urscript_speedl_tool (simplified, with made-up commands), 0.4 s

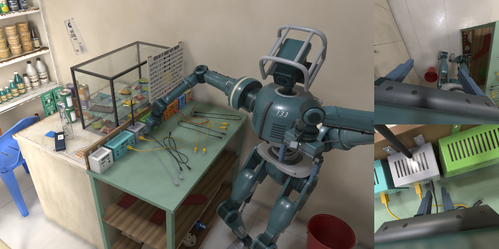R -203 946 1444, -34 91 24, 55 -2 84, 23. L 370 626 742, 0 100 0, -58 0 82, 110. Base. Camera 1800, 1 53 85, 100 -2 0

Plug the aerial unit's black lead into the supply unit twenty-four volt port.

right: speedl(in_tool([-0.065, 0.094, -0.052, -0.48, 0.01, 1.12]), a=5)
right: rq_move(201)
left: speedl(in_tool([0.000, 0.000, 0.000, 0.00, 0.00, 0.00]), a=5)
left: rq_move(0)
set_base([0.000, 0.000, 0.000])
